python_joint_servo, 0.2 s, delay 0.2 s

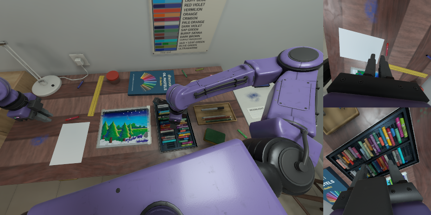R joints 103 53 63 139 -72 -87 -134, 324 -146 77, 1 0 -100, -90 44 -1, 62. L joints 109 77 69 104 -54 -104 -40, 474 404 143, 0 0 -100, 99 -15 1, 14. Torso joints 687. Base. Head -17 61. Camera 113 -18 635, 47 -14 -87, -29 -96 0
right.servo_j([1.805, 0.928, 1.100, 2.418, -1.256, -1.517, -2.335])
right.gripper.move(0.062)
left.servo_j([1.895, 1.349, 1.204, 1.812, -0.945, -1.813, -0.700])
left.gripper.move(0.014)
torso.move(0.687)
base.move(0.000, 0.000, 0.000)
head.move(-0.294, 1.063)

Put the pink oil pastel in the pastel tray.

right.servo_j([1.888, 1.221, 1.029, 2.250, -1.179, -1.567, -1.963])
left.servo_j([1.898, 1.349, 1.205, 1.813, -0.942, -1.818, -0.698])
torso.move(0.686)
head.move(-0.293, 1.062)
